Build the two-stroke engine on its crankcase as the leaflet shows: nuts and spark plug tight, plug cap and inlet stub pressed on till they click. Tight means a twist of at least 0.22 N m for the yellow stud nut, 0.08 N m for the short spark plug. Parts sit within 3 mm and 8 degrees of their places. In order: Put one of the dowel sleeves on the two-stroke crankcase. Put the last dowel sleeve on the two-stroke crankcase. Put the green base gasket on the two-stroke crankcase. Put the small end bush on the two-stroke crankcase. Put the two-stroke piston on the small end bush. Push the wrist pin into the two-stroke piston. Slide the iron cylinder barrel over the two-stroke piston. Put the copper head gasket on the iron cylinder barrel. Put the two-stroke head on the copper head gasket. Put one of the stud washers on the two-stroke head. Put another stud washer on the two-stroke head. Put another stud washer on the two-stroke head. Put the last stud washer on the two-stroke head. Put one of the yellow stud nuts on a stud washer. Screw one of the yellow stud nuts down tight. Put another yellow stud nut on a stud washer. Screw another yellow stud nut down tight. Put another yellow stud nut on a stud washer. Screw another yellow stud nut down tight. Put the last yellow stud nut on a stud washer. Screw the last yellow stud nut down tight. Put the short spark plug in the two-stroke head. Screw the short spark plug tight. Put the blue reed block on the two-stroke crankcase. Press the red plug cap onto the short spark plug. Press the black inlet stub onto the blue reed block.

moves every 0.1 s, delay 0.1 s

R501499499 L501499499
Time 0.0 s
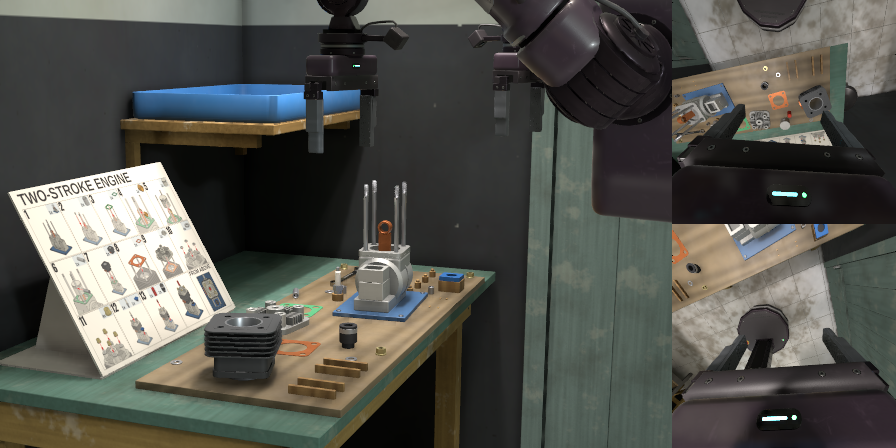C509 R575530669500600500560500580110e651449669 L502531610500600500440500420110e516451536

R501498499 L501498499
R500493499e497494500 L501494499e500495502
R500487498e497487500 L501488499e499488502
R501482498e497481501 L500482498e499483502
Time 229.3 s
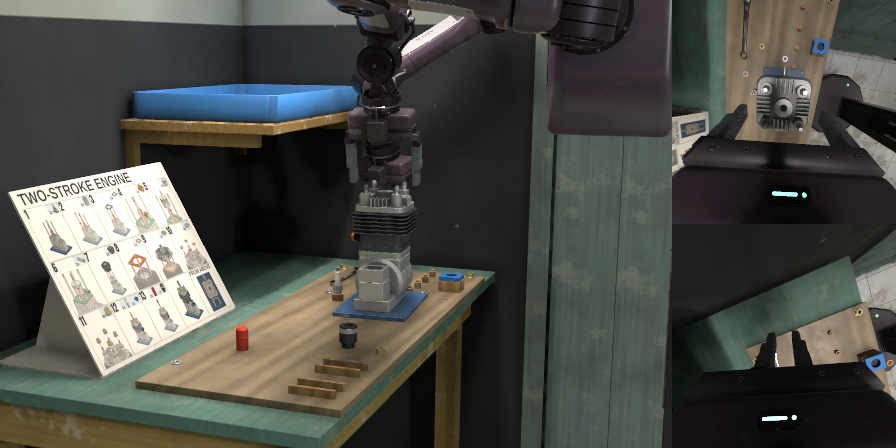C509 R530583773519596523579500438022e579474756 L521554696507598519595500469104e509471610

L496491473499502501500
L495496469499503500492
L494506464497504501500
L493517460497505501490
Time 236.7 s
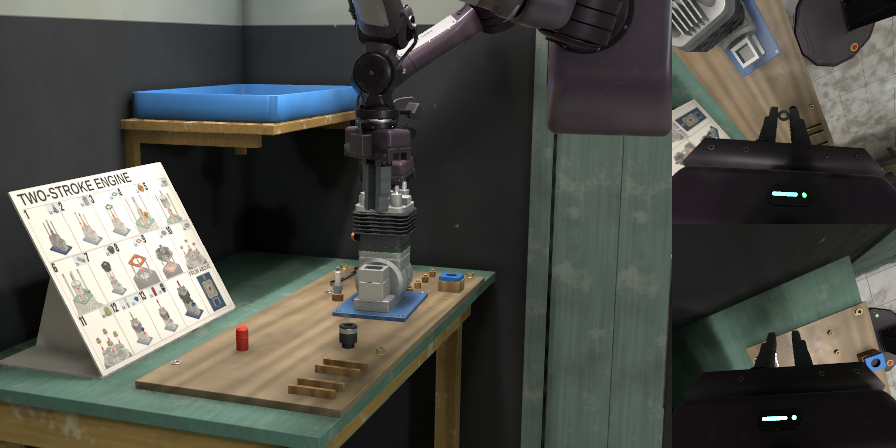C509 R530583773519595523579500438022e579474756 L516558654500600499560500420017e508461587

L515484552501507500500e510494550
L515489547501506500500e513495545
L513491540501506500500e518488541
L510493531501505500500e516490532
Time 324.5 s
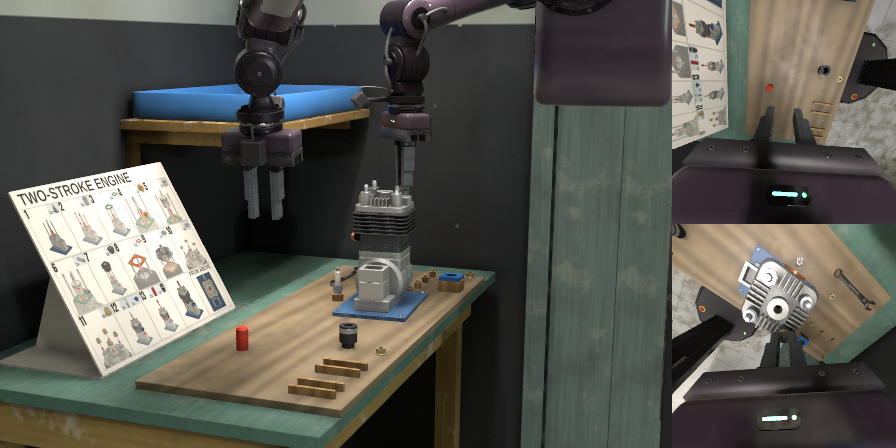C509 R530557702500600500475500597012e591464737 L473558623503599510596500471026e496457552

R501498499500552500500
R501498499500544500510
R501498499500524500509
hold
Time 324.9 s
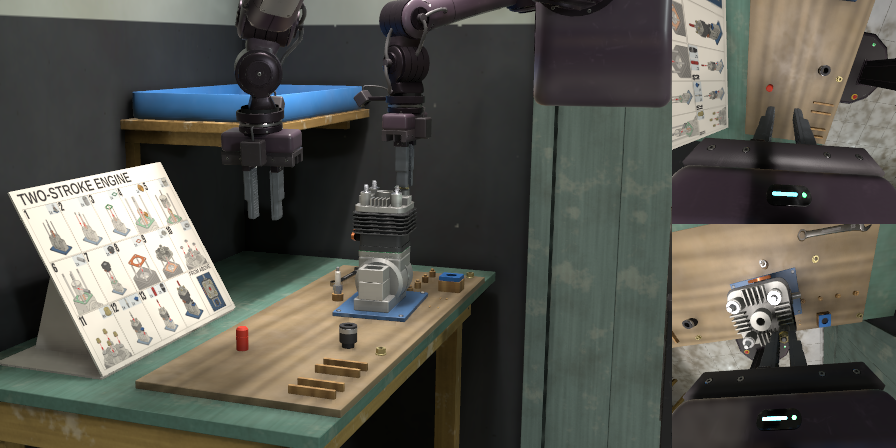C509 R530557702500600500548500588012e591466737 L473558623503599510596500471026e496457552

hold
R501500499500498500500
R501500499500495500500
R501500499500492500500
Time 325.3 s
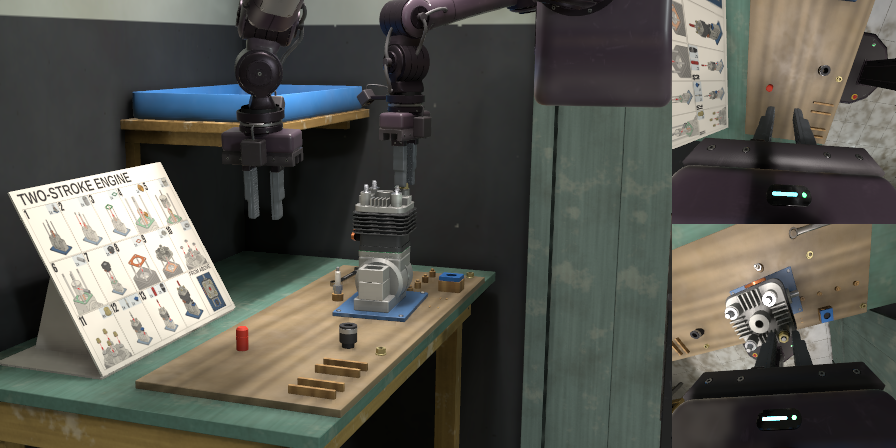C509 R530557702500600500552500585021e591466737 L473558623503599510596500471026e496457552

R501500499500491500500
R501500499500486500500
R501499498500474500500e496497499
R501499498500465501500
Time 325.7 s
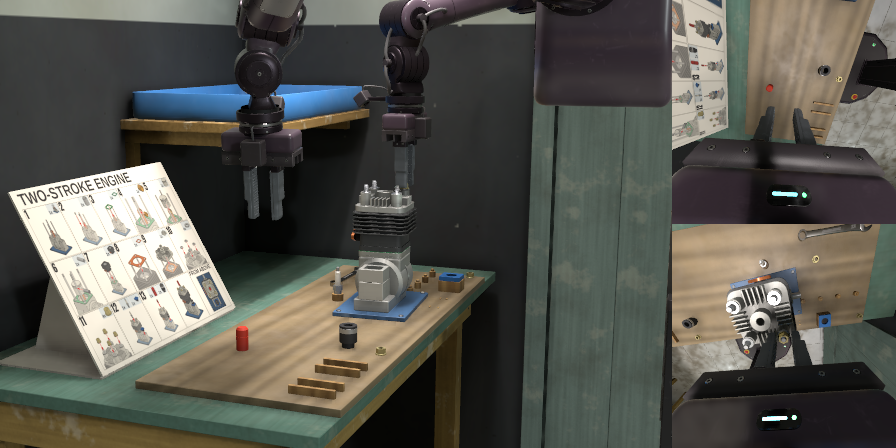C509 R530557702500600500538500593021e591466737 L473558623503599510596500471026e496457552

R501499499500462501500
R501499499500461500500e496494499
R501499499500461500500
R500499499501467500500
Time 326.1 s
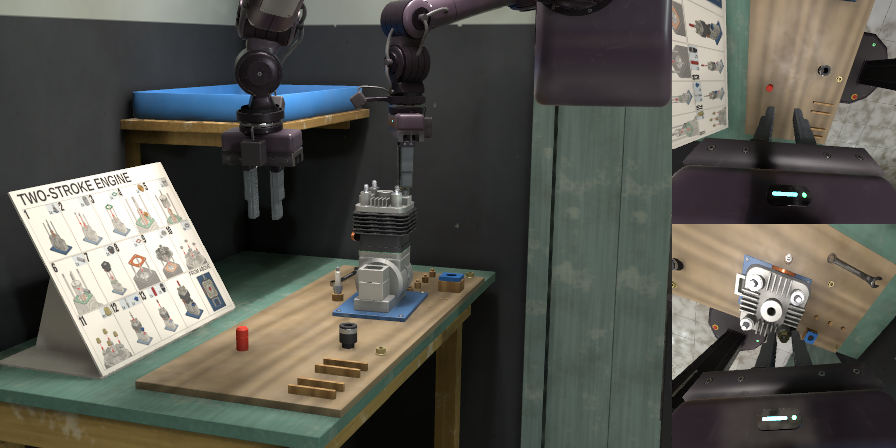C509 R530557702500600499482501598021e591464737 L473558623503599510596500471026e496457552

R501499499501483500500
R501499499
R501499499500500500500
R501499499500500500479
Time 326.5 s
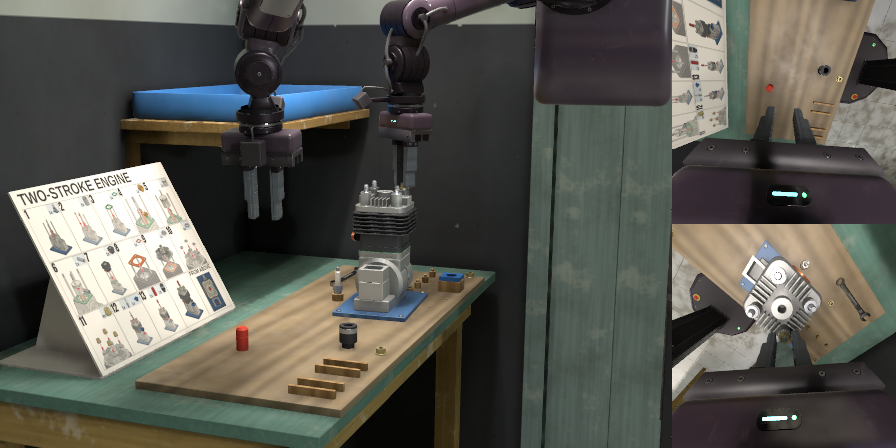C509 R530557702500600500453500588021e590463736 L473558623503599510596500471026e496457552

hold
hold
hold
hold
hold
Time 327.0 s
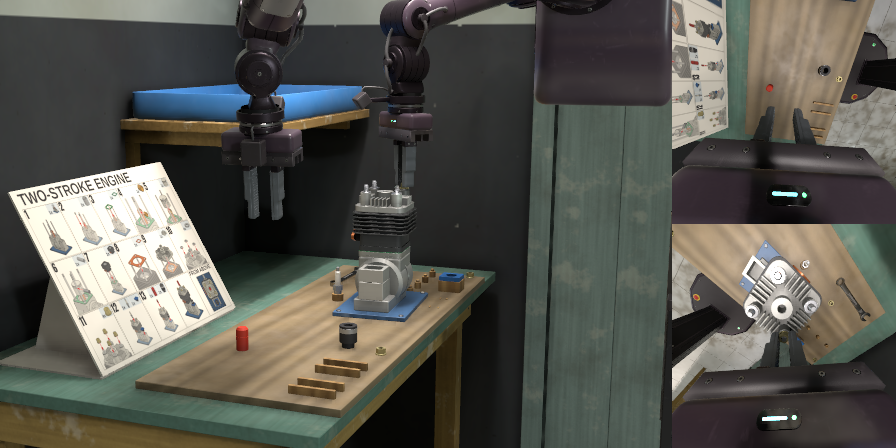C509 R530557702500600500453500588012e590463736 L473558623503599510596500471026e496457552

R501499499500504500500
R501499499500513500500
R501499499500521500500
R501499499500523500500
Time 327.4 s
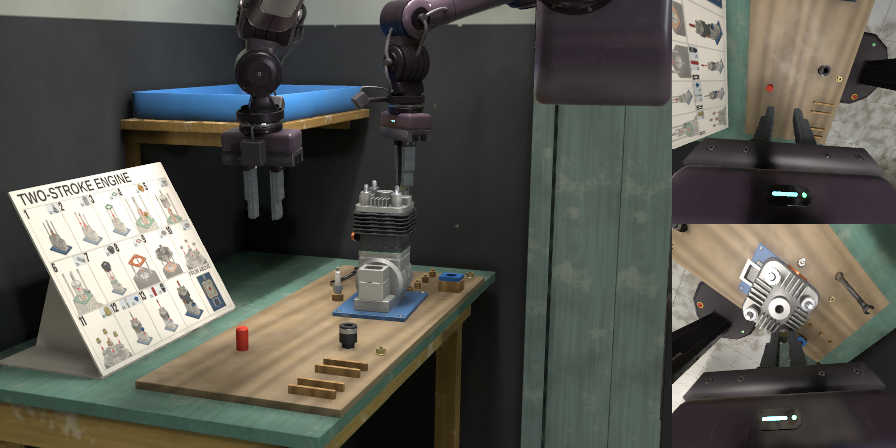C509 R530557702500600500465500594012e590464737 L473558623503599510596500471026e496457552

R501499499500524500500
R501499499500524500500
R501499499500520500500
R501499499500511500500
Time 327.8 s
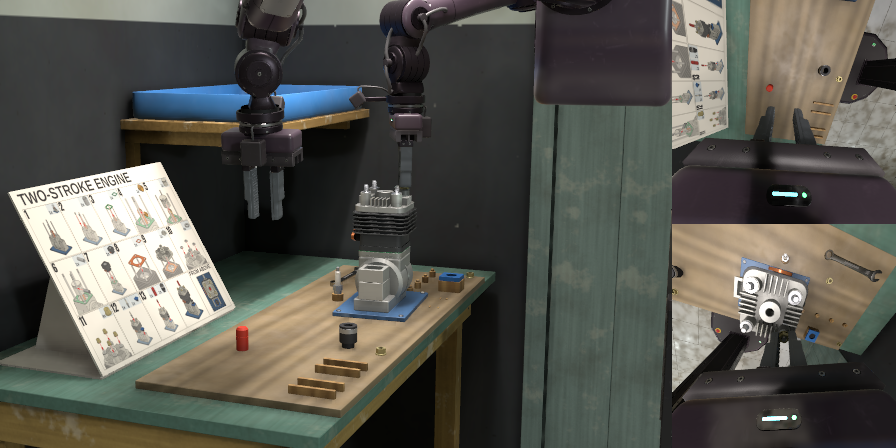C509 R530557702500600500499500600012e591465737 L473558623503599510596500471026e496457552

Re497498499
hold
hold
hold
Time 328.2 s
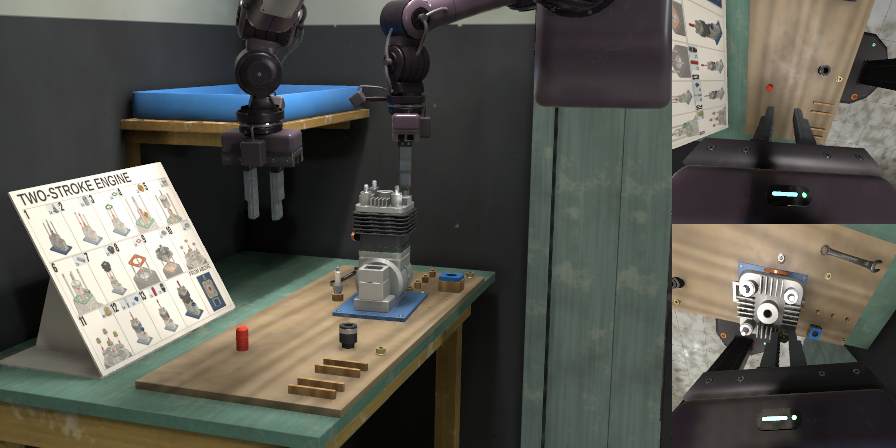C509 R530557702500600500504500600012e591465737 L473558623503599510596500471026e496457552

hold
hold
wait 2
R501499499500503500500
R501499499500512500500
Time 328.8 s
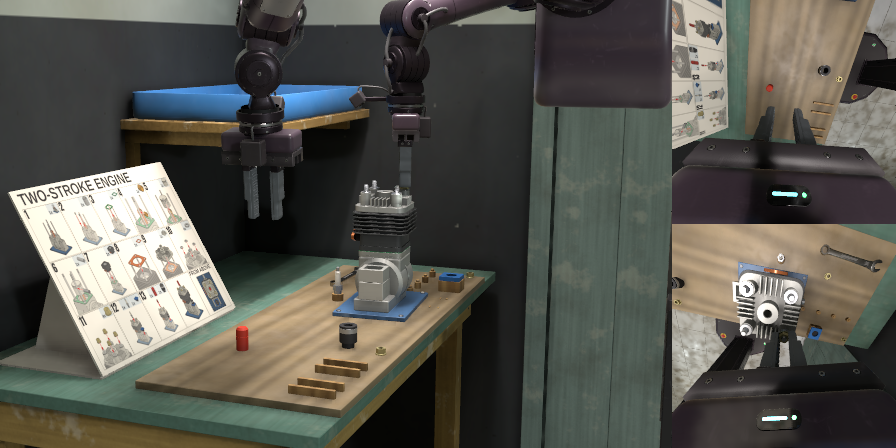C509 R530557702500600500505500600012e591465737 L473558623503599510596500471026e496457552

R501499499500521500500
R500499499500516500500
hold
hold
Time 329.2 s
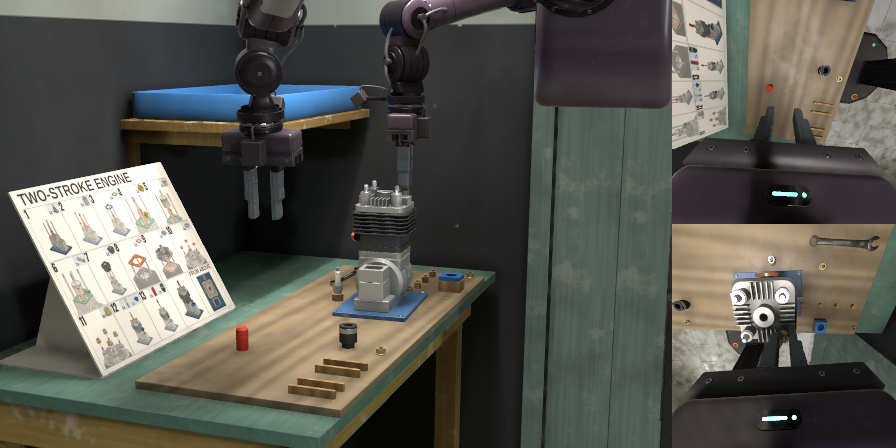C509 R530557702500600500525500597013e591466737 L473558623503599510596500471026e496457552

hold
hold
R501499499500501501510
R501499499500501501508
R501499499500501500500
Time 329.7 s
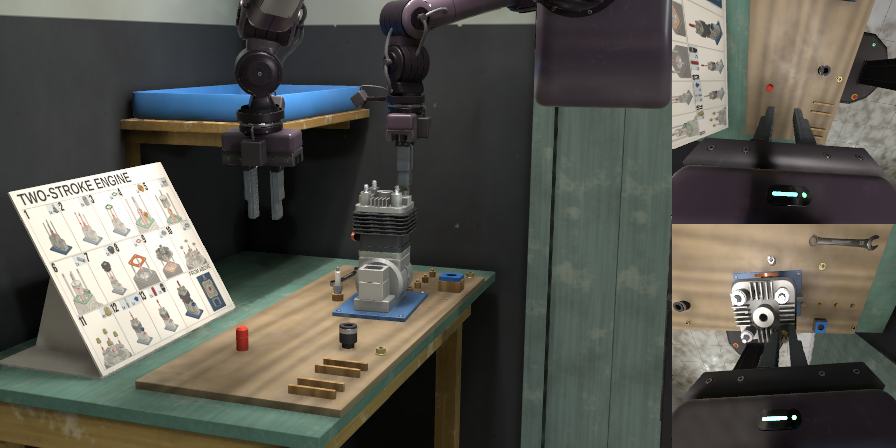C509 R530557702500600500525500597013e591466737 L473558623503599510596500471026e496457552

hold
hold
hold
hold
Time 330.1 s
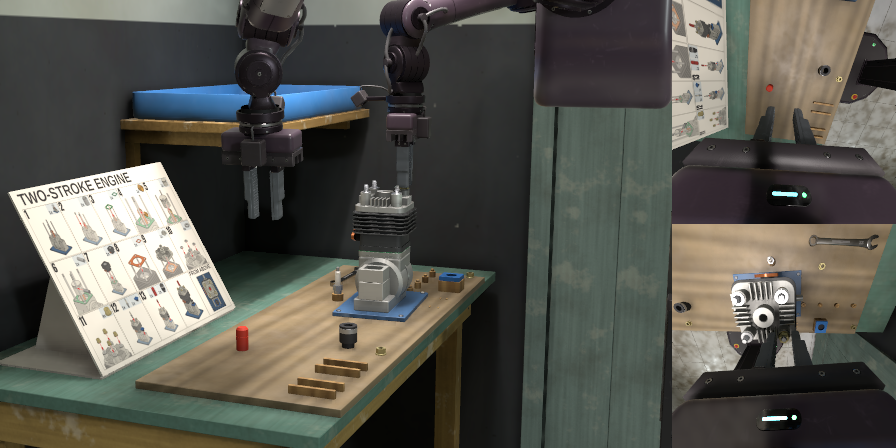C509 R530557702500600500526500597021e591466737 L473558623503599510596500471026e496457552

hold
R500491500500499500500e497490499
R499483503500496500500e499483499
R495482510500490500500e498482498
R492486518500483500500e497485497
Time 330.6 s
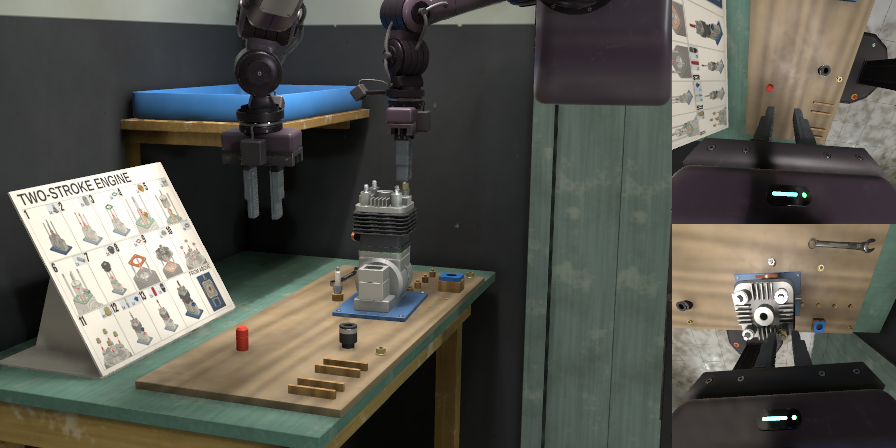C509 R530553703500600500523500597021e591462737 L473558623503599510596500471026e496457552

R487489526500477500500e497489498
R486495529500473500503e495494498
R487505527501470500500
R489515524501468500500
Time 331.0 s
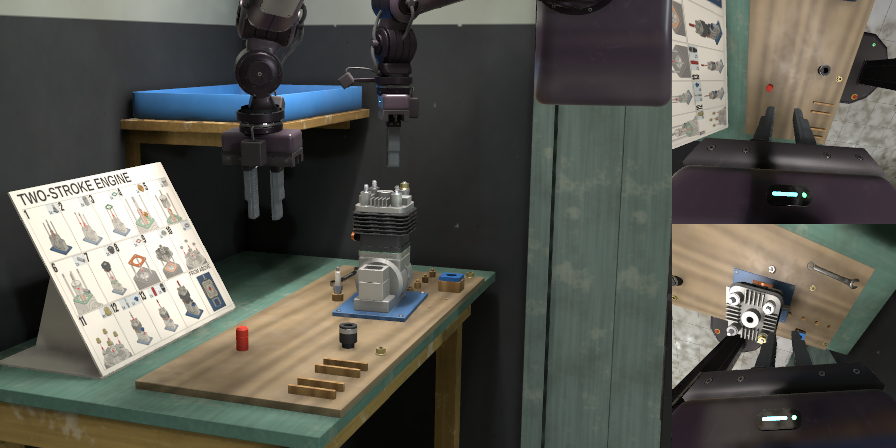C509 R524549713500600499490501599021e591457736 L473558623503599510596500471026e496457552

R491528519500466501500
R493538516500465501504
R494542514501465500500
R494544513501465501500
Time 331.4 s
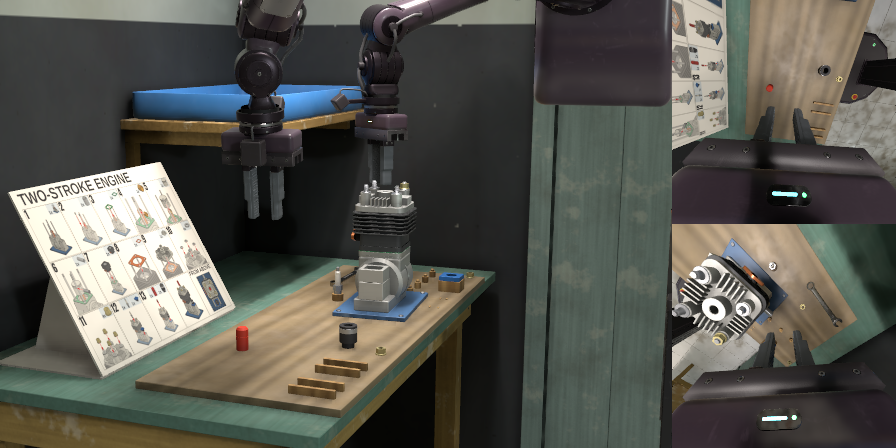C509 R520561723500600499442501582025e586460735 L473558623503599510596500471026e496457552

R493544513500464501500e481523495
R494544514500464501500e481527493
R494544514501465501500e480528491
R494543512501467501500e478527488
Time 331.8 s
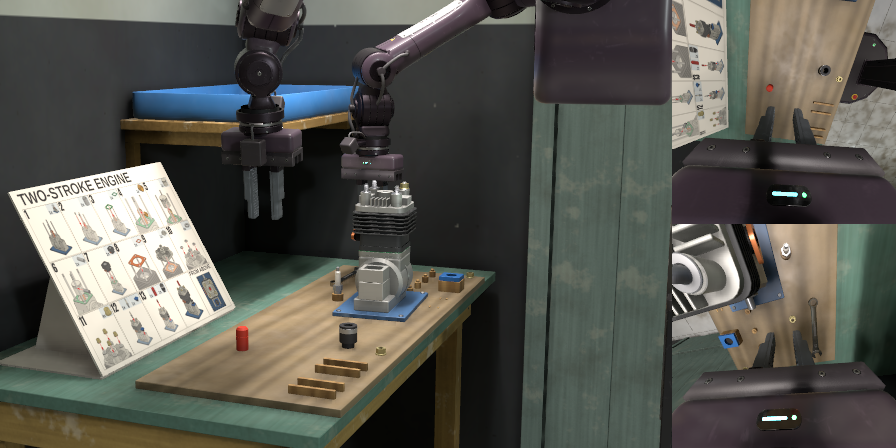C509 R517581730501600499408501539025e578469733 L473558623503599510596500471026e496456552

R496537508500475500500e480524487
R498530505500485501500
R500520501500493501500
R501511499
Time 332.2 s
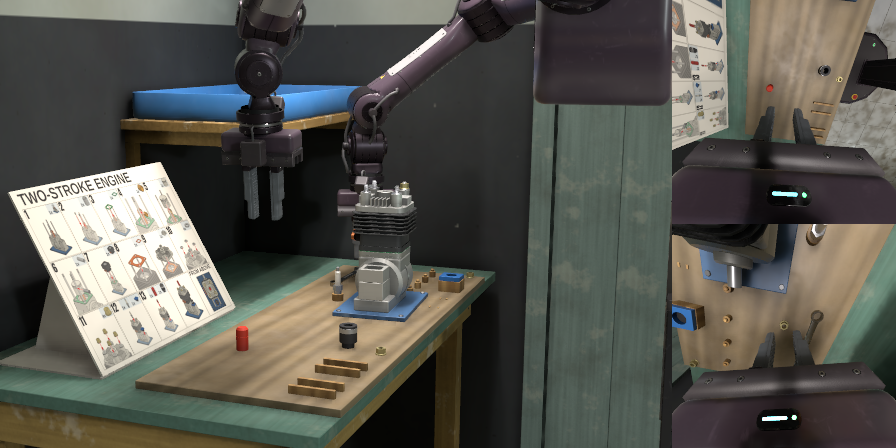C509 R514597734501600499400501504025e571479728 L473558623503599510596500471026e496457552

R501505499
R502503498
hold
R500499499
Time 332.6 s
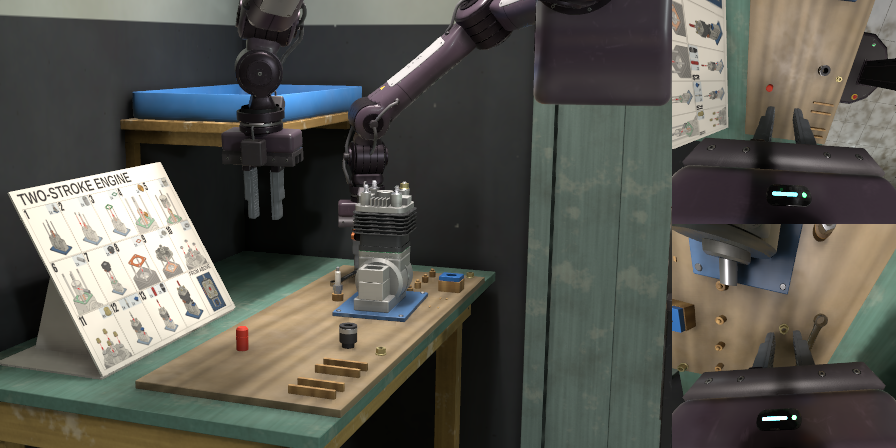C509 R514602735500600499400500500025e570481727 L473558623503599510596500471026e496457552

hold
hold
hold
R501504499501506500500
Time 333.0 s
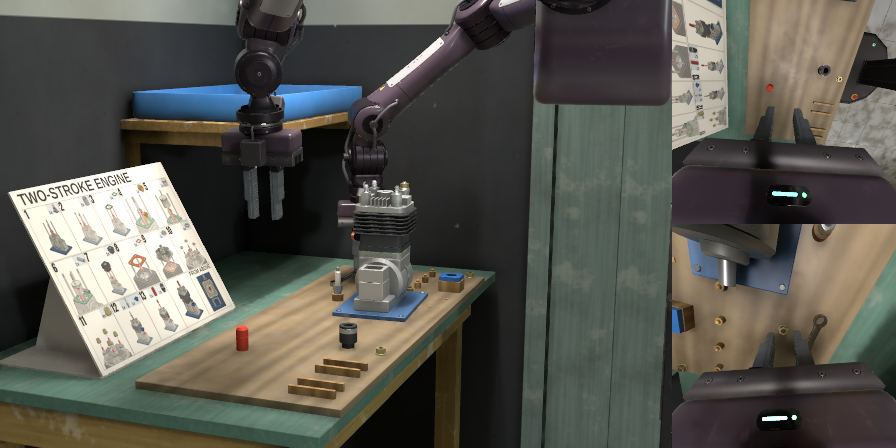C509 R514602735500600499400500500025e570482727 L473558623503599510596500471026e496457552

R501510500501511500500
R501513499501508500500
R501512499500504500500
R501509499500501500500
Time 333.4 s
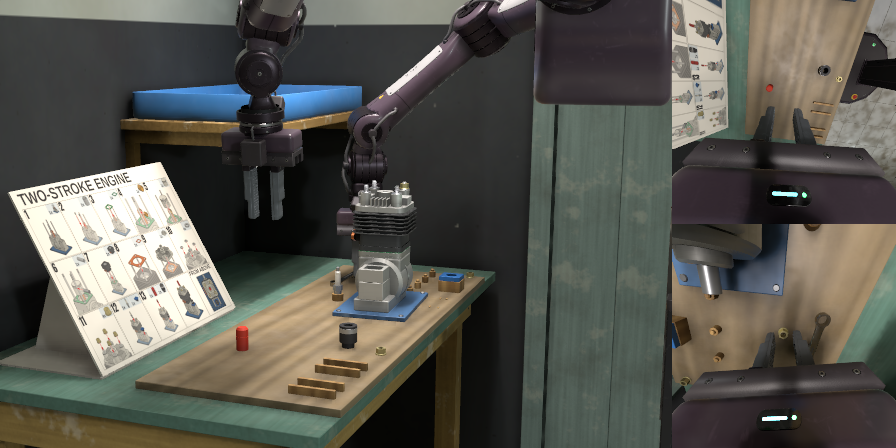C509 R514607735500600500401500511025e569485726 L473558623503599510596500471026e496457552

R501505499
hold
R501500499
R501499499500500500475
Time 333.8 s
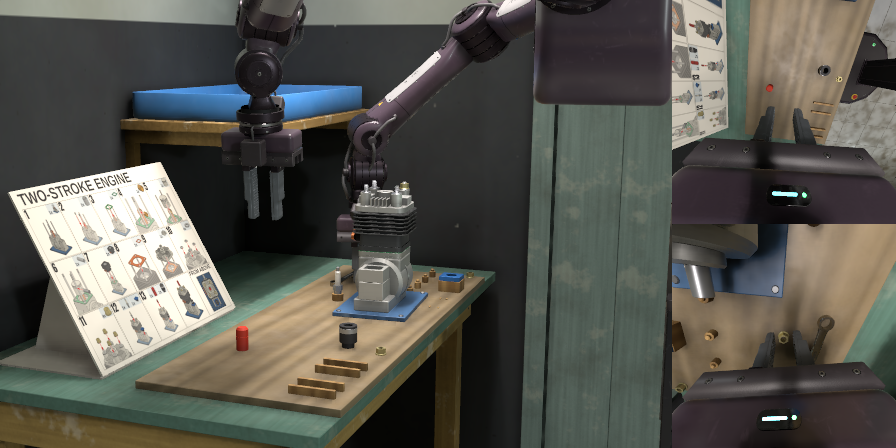C509 R514610735500600500401500512025e568487724 L473558623503599510596500471026e496457552

hold
hold
hold
hold
hold
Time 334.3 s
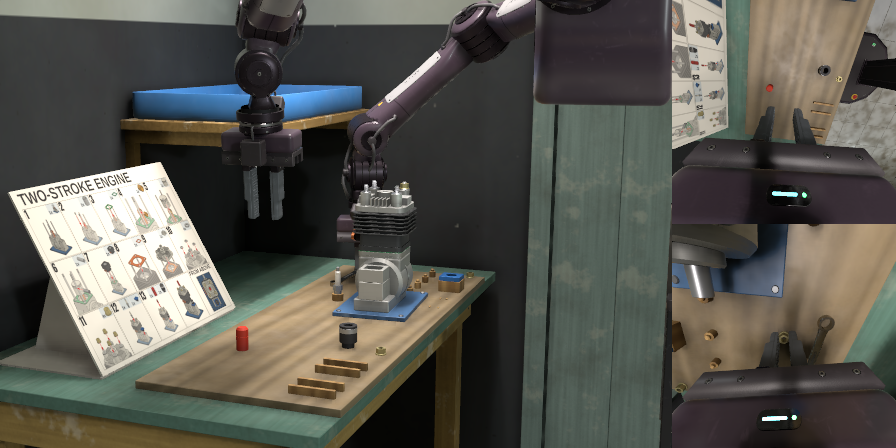C509 R514610735500600500401500512012e568487724 L473558623503599510596500471026e496457552

hold
hold
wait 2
R501487499
R502474498500498500500
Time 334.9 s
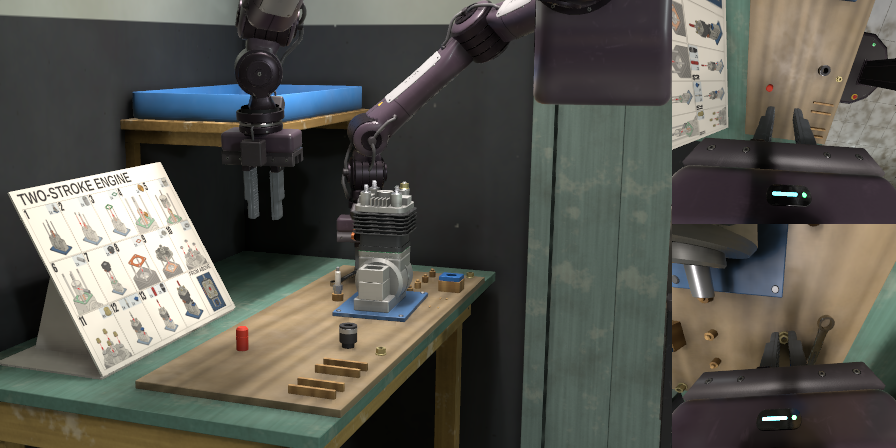C509 R514610735500600500401500512012e568487724 L473558623503599510596500471026e496457552

R506463493500490500500
R511456486500481500500
R514449482500474500500
R516445480500469500500
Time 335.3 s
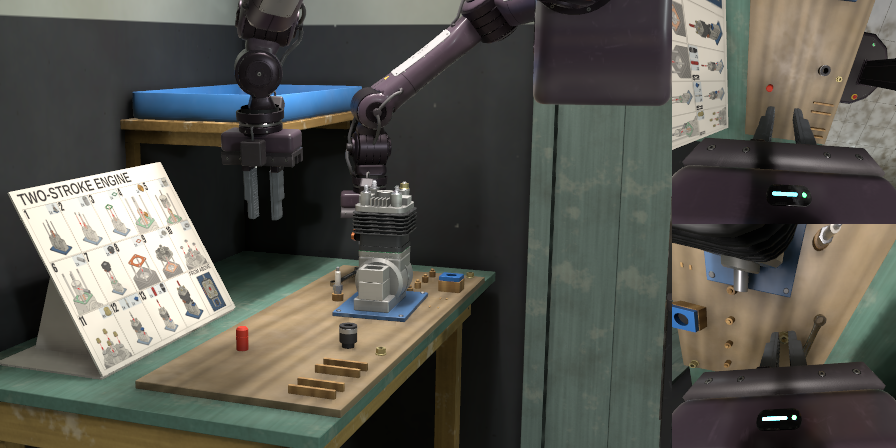C509 R516597733500600500400500501012e575477730 L473558623503599510596500471026e496457552

R517443479500467499500
R517443479500467499500
R516445479500468499500
R515449480500470499500
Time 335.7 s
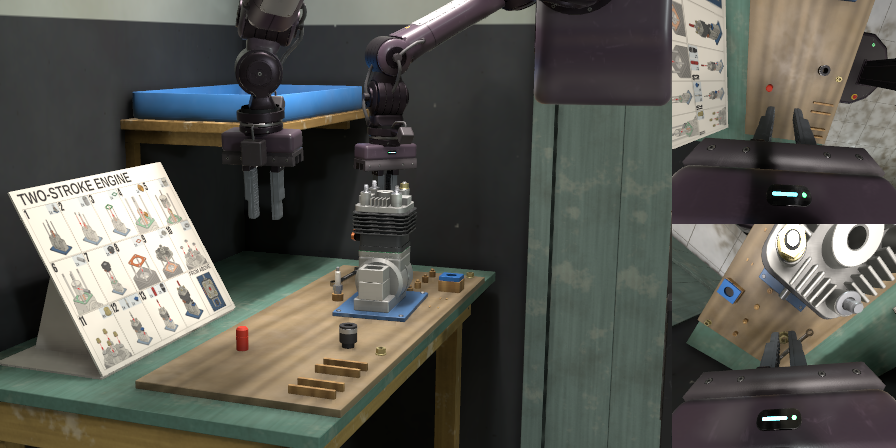C509 R523570723499600501414500450012e587462736 L473558623503599510596500471026e496457552

R510457481500474499500
R503466482500477499500
R493478481500478499500
R483487480500479499500
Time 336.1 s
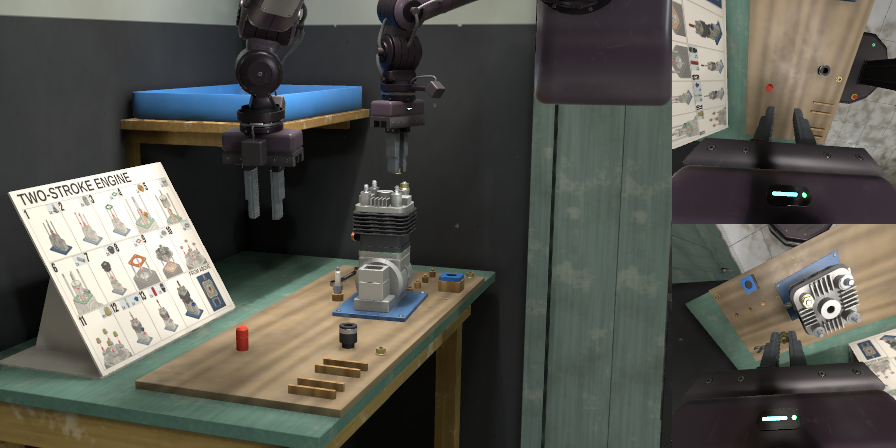C509 R527551715499600501441500419012e594455736 L473558623503599510596500471026e496457552

R478494481500482500500
R479499482499485500500
R487506488500491500500
R494510494500496501500
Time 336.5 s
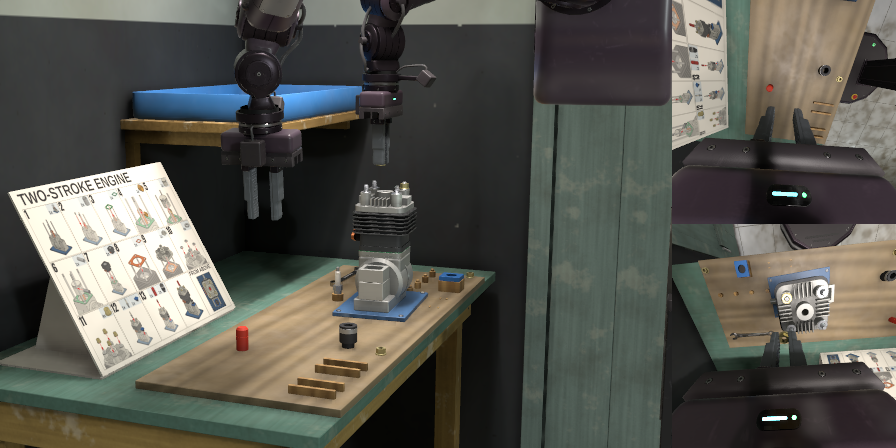C509 R519548707500600500467500406012e583452733 L473558623503599510596500471026e496457552

R499510497500498501500
R501507499
R501505500
R501503499
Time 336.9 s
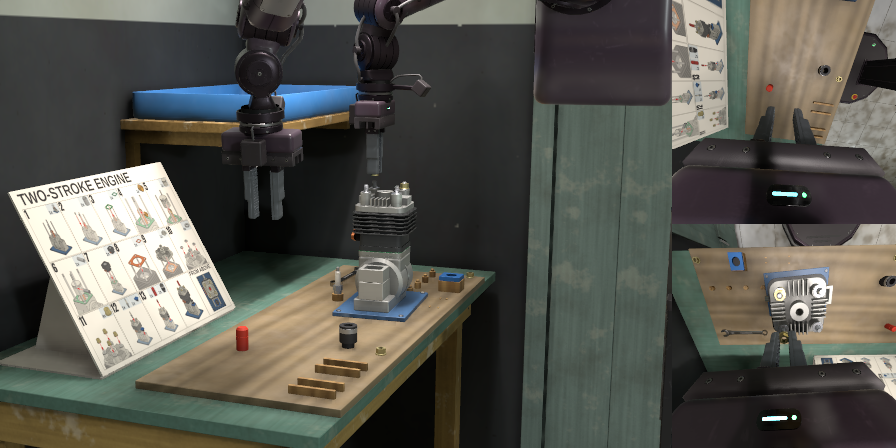C509 R517552706500600500471500404012e580454732 L473558623503599510596500471026e496457552

hold
hold
hold
hold
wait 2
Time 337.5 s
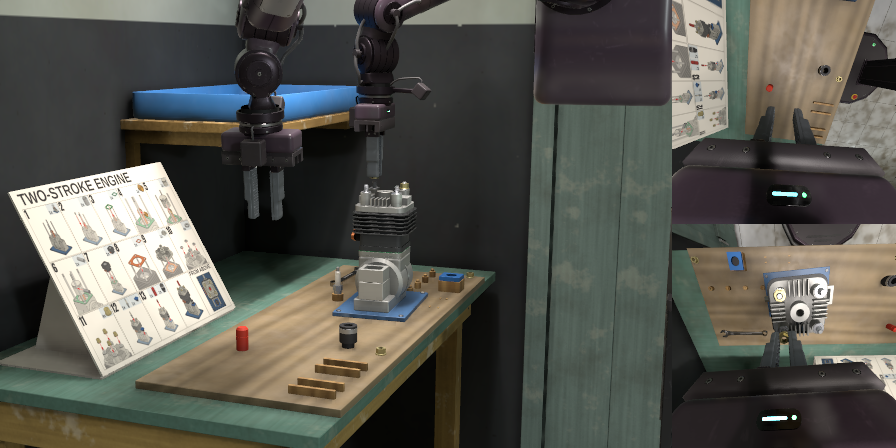C509 R517553706500600500471500404012e580454732 L473558623503599510596500471026e496457552

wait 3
R501501500
R501504500500500499500
R501505499
R501505499
R501505499
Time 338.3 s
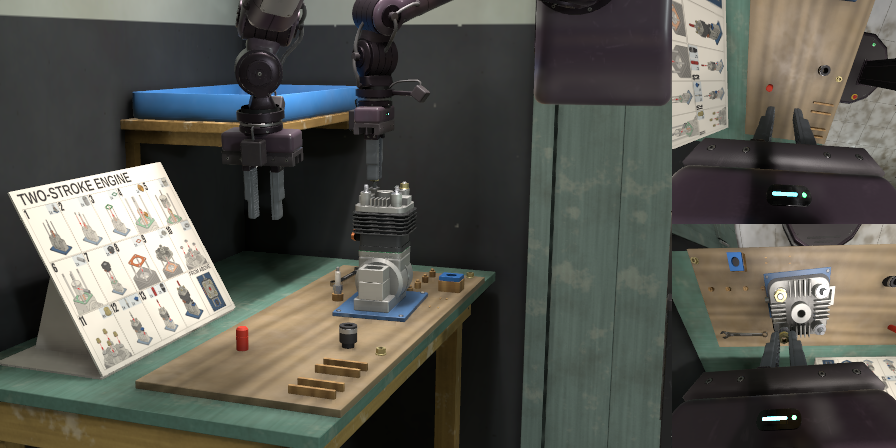C509 R517554706501600500470500404012e579455732 L473558623503599510596500471026e496457552

R501504499
R501502499500500501500
hold
hold
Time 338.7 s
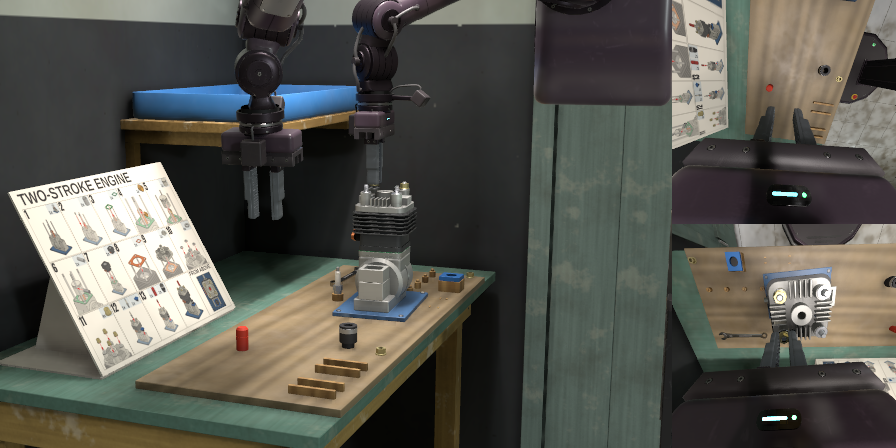C509 R517556706500600500470500404012e579456732 L473558623503599510596500471026e496457552

hold
hold
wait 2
R501500499500521500500e496500498
R501500499500542500500
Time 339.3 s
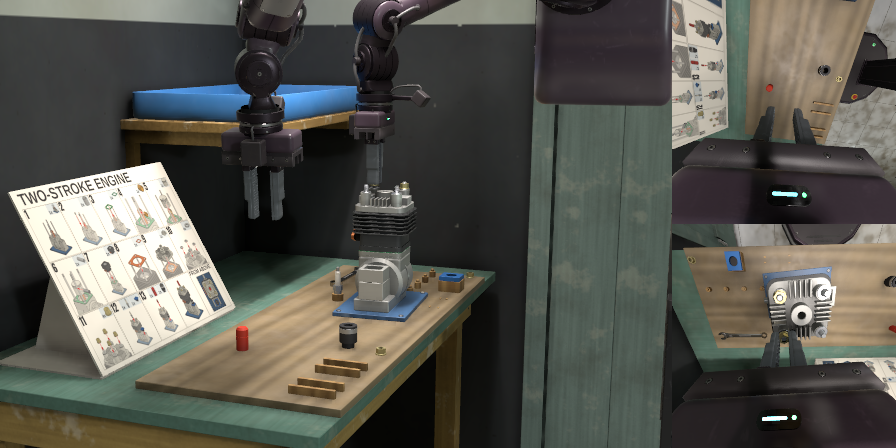C509 R517556706500600500470500404012e579456732 L473558623503599510596500471026e496457552

R501500499500548500500
R501500499500549500500
R501500499500549500500
R501500499500549500500e498506500
